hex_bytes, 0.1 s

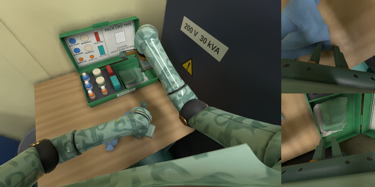R 6 451 455, -7 95 32, -40 -32 86, 17. L 6 599 189, 6 98 16, 92 0 -38, 32. Base. Head -11 56. Camera 616, 0 83 56, 100 0 0

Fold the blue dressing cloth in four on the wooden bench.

800800800800800800D7A7F47FC80E800800800B5A800800800800800
